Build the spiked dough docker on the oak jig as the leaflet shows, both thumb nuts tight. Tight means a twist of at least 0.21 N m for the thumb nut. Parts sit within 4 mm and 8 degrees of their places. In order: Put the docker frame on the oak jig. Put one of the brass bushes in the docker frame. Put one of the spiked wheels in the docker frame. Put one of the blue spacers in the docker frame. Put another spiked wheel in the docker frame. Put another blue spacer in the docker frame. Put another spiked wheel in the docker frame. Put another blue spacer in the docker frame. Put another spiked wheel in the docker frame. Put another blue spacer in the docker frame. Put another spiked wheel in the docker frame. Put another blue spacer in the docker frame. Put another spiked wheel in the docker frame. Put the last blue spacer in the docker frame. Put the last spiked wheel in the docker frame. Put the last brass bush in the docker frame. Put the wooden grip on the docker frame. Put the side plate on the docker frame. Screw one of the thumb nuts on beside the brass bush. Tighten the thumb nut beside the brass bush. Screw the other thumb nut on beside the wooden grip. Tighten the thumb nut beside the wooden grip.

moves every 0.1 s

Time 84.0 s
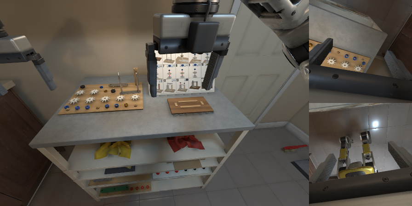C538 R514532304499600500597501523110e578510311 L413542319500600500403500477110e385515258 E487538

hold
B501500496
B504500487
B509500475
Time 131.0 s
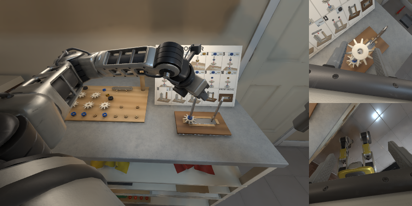C540 R565533269500600500582501443110e614510227 L540561339559571540556500417055e440535335 E535540

L498511499
L499513499
L500515500e500503499
L500519500
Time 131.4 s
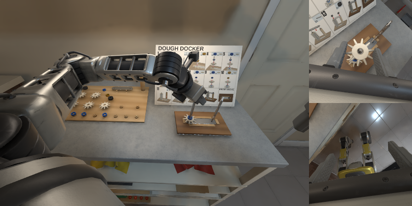C540 R565533269499600500582501443110e614510227 L540567338559571540556500417055e439537335 E535540

L499523500
L500530500
L500536500
L500535500
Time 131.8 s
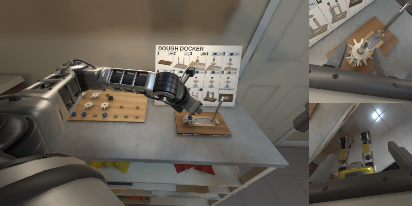C540 R565533269499600500582501443110e614510227 L540580338559571540556500417055e438544334 E535540

L500530500
L500522500e501508498
L500514499e501504499
L499507500e501502499
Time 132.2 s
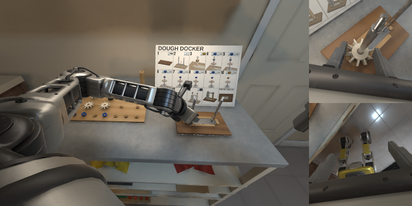C540 R565533269499600500582501443110e614510227 L540590338559571540556500417055e438548333 E535540

L499502500
hold
hold
L500501500500499501514
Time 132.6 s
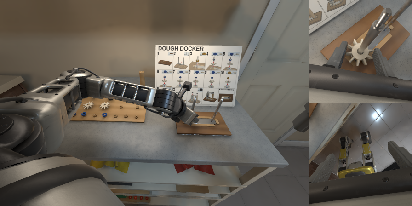C540 R565533269499600500582501443110e614510227 L540591338559571540556500417056e437548333 E535540

L500501500500499501513
L500500500500500500500
hold
L497494498
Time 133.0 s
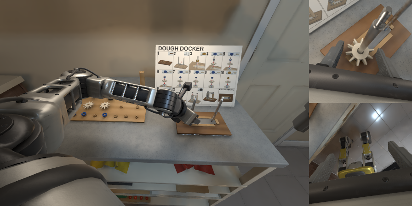C540 R565533269499600500582501443110e614510227 L540591338558571540557500418068e438548333 E535540

L491485495
L480481496500502500500
L467483502500505500500
L458489509500507500500
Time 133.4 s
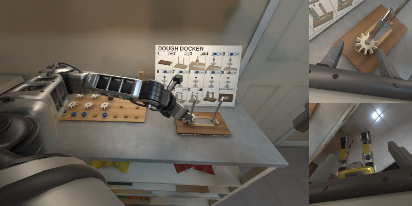C540 R565533269499600500582501443110e614510227 L528584338560571537552500415068e427543330 E535540

L454497515500508500500
L452503518500508500500
L451504518500506500500
L450504515500504500500
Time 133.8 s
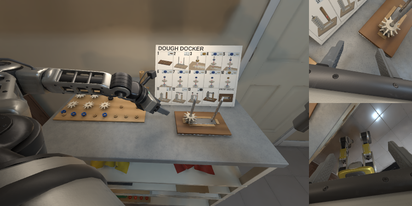C540 R565533269499600500582501443110e614510227 L507584345564571531544500410068e404535316 E535540

L449504512500501500500
L448503509500498500500
L447503506500495501500e475484459
L447502503500494501500e477484456
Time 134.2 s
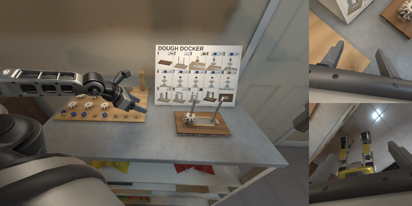C540 R565533269499600500582501443110e614510227 L483585349562571534548500412068e390527298 E535540

L447501500500495500500e482485455
L447501499500496500500e486486456
L447501498499496500500e488492455
L448500498500496500500e492500458
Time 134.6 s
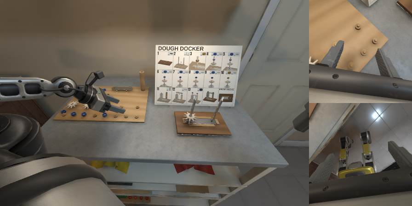C540 R565533269499600500582501443110e614510227 L459586348560571538554500416068e384522277 E535540

L450501497500497501500e494507460
L459504497500498501500e497508471
L472507498500498500500
L484507499
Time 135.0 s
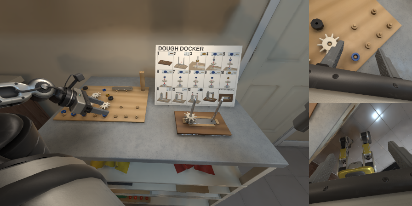C540 R565533269499600500582501443110e614510227 L444588347558571541557500418068e382525264 E535540

hold
L499501500
hold
hold
L500509500500500500463
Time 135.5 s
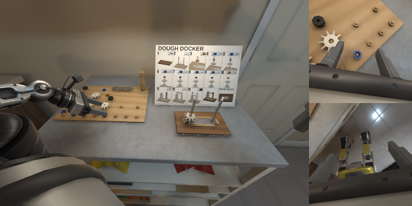C540 R565533269499600500582501443110e614510227 L443589347558571541557500418068e382525263 E535540

L500517501
L500518501
L500515500
L500509499
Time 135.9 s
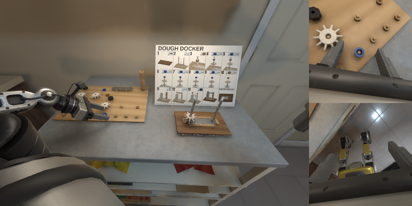C540 R565533269499600500582501443110e614510227 L443596347558571540557500418053e382527265 E535540

hold
hold
hold
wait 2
L500500500500500500481
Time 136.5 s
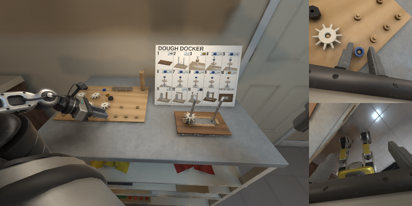C540 R565533269499600500582501443110e614510227 L443596347558571541557500418031e382527266 E535540

hold
hold
hold
L500494500
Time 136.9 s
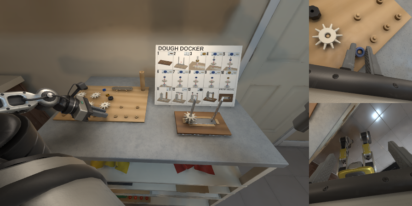C540 R565533269499600500582501443110e614510227 L443596347558571540557500418020e382527266 E535540

L501484500
L510478501500502500500
L525477503500506500500
L538479504500508500500e502497523
